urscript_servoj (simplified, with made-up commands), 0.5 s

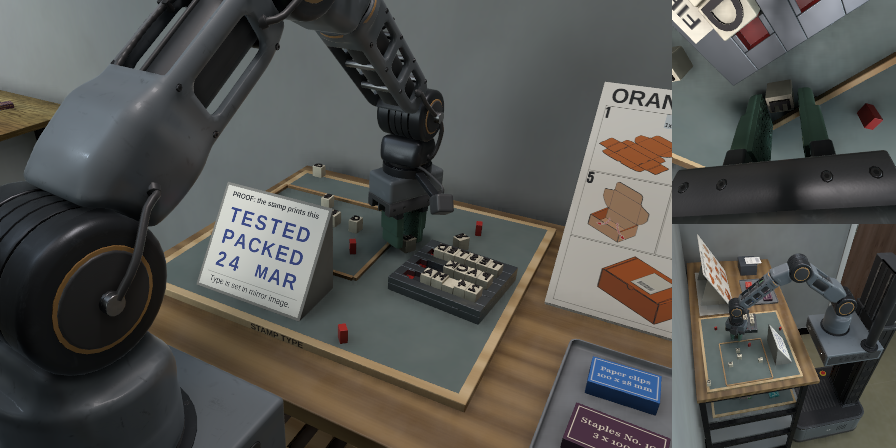R joints 4 46 87 0 47 -67, 576 -38 35, -1 0 -100, -89 45 1, 27. Torso joints 513. Base. Camera -141 -353 469, 75 45 -47, 52 -86 0
servoj([0.0733, 0.8044, 1.5269, 0.0022, 0.8177, -1.1763])
rq_move(183)
set_torso([0.513])
set_base([0.000, 0.000, 0.0000])

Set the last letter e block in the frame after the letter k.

servoj([0.0739, 0.7784, 1.5325, 0.0022, 0.8378, -1.1768])
rq_move(218)
set_base([0.000, 0.000, -0.0003])
